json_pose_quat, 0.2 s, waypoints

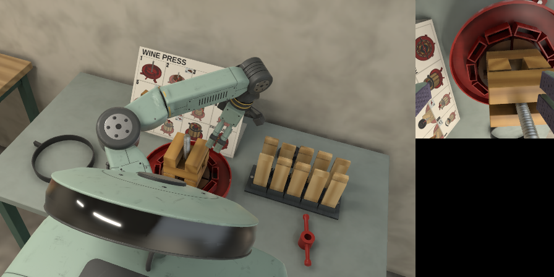R 716 57 235, 1 29 -96, -100 7 2, 113. Base. Camera -93 -124 1068, 67 18 -72, 32 -95 6
{"arm": {"position": [0.716, 0.057, 0.235], "rotation": [0.101, -0.673, 0.725, 0.104], "gripper": 0.113}, "base": [0.000, 0.000, 0.000]}

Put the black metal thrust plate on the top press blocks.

{"arm": {"position": [0.810, -0.026, 0.233], "rotation": [0.054, -0.643, 0.762, 0.052], "gripper": 0.064}, "base": [0.000, 0.001, 0.000]}
